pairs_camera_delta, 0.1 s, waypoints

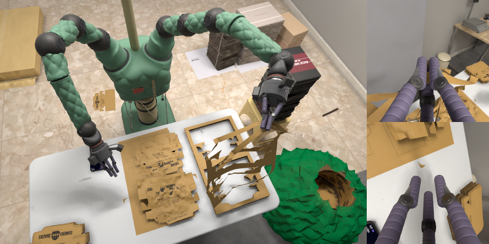R -322 237 1103, 38 85 37, 45 18 -88, 23. L 245 14 710, -34 87 -34, -78 -47 -41, 5. Camera 1989, 4 -48 -87

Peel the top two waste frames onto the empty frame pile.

R: position x=+0 y=+0 z=+0 rotation rx=+0.1 ry=+0.0 rz=+0.0 | L: position x=+1 y=-1 z=-1 rotation rx=-0.1 ry=+0.0 rz=+0.0 grip=-5
